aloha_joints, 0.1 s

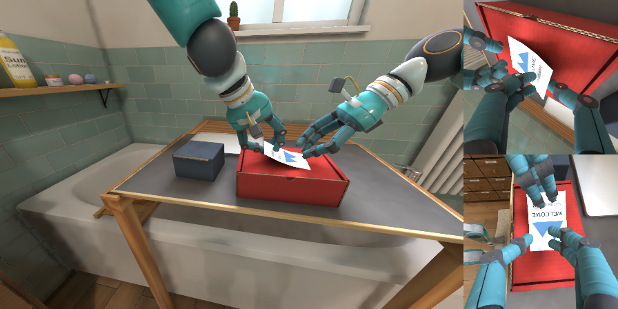R joints 50 46 -25 88 88 -78 38, 533 -145 128, 10 65 -75, 99 -12 3, 22, tips 0 -20 146, 12 19 147, -12 19 147. L joints 127 24 -137 91 30 -1 74, 552 -59 124, 36 -48 -80, 3 86 -51, 14, tips 0 16 145, 12 -15 147, -12 -15 146. Torso joints 470. Base. Head 4 27. Camera 199 6 280, 89 6 -46, 7 -100 0
[2.210, 0.423, -2.391, 1.582, 0.518, -0.018, 1.299, 0.11, 0.000, 0.016, 0.145, 0.012, -0.015, 0.147, -0.012, -0.015, 0.146, 0.881, 0.804, -0.433, 1.534, 1.539, -1.356, 0.664, 0.18, 0.000, -0.020, 0.146, 0.012, 0.019, 0.147, -0.012, 0.019, 0.147, 0.470, 0.000, 0.000, 0.000, 0.068, 0.476]

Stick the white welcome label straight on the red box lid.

[2.210, 0.424, -2.391, 1.582, 0.518, -0.018, 1.299, 0.11, 0.000, 0.016, 0.146, 0.012, -0.015, 0.147, -0.012, -0.014, 0.146, 0.876, 0.783, -0.450, 1.526, 1.519, -1.339, 0.660, 0.18, 0.000, -0.020, 0.146, 0.012, 0.019, 0.147, -0.012, 0.019, 0.147, 0.470, 0.000, 0.000, 0.000, 0.067, 0.477]
